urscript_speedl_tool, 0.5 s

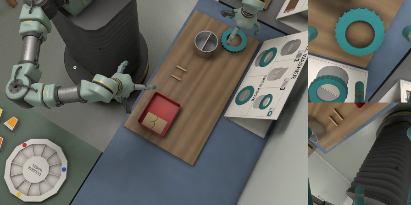R -85 1171 415, 34 86 38, -93 25 26, 142, tips 0 -82 147, 71 41 147, -71 41 147. L 362 1280 697, -1 100 0, -35 0 94, 133, tips 0 75 146, 64 -37 146, -65 -38 147. Base. Camera 1397, 0 96 28, 100 0 0

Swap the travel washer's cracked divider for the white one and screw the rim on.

speedl(in_tool([0.000, 0.000, 0.000, 0.00, 0.00, 0.00]), a=5) # right
rq_move(0) # right
set_thumb([0.000, 0.000, 0.000]) # right
set_index([0.000, 0.000, 0.000]) # right
set_middle([0.000, 0.000, 0.000]) # right
speedl(in_tool([0.000, -0.001, 0.057, 0.00, -0.01, -0.01]), a=5) # left
rq_move(15) # left
set_thumb([0.000, 0.000, 0.000]) # left
set_index([0.000, 0.000, 0.000]) # left
set_middle([0.000, 0.000, 0.000]) # left
set_base([0.000, 0.000, 0.000])
